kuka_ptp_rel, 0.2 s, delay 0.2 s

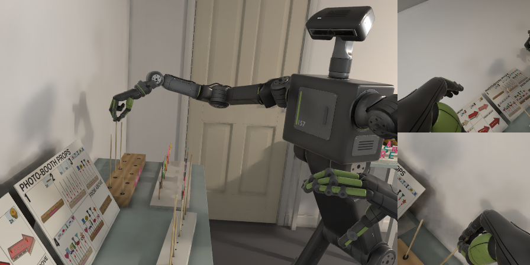R joints 55 66 -35 67 75 -53 1, 595 -550 1059, 25 8 -97, 96 -15 23, 0, tips 16 46 121, 16 60 127, 4 50 122, -10 40 66, -22 38 59. L joints -28 73 30 90 162 -54 -87, 446 422 1107, 55 -56 -62, -43 44 -79, 96, tips 15 12 123, 21 -106 124, 4 -106 125, -13 -107 122, -28 -104 102. Torso joints 470. Base. Camera 902 817 1371, -43 -87 -24, -90 42 8

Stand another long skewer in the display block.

; hold
